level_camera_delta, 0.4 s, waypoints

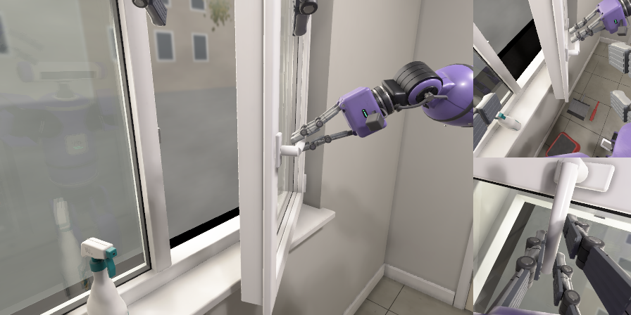R 144 157 639, -85 49 17, -47 -87 15, 16. L -8 -56 327, 14 55 83, 99 -5 -14, 128. Camera 1527, -1 29 96, 100 2 0

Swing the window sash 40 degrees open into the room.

R545500491500492499485 L498500499500500500500
